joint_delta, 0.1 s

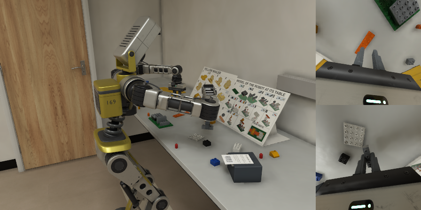R joints 76 38 -81 101 79 -93 -77, 443 -149 65, 0 -1 -100, 66 75 0, 14. L joints 88 52 -88 104 89 -91 -94, 441 231 112, 0 0 -100, -56 83 0, 24. Torso joints 368. Base. Camera -290 -1291 644, 34 89 -32, 93 -37 -4

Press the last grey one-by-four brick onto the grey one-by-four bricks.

R501447493543498489520486 L500500500500500501500500 B500500500
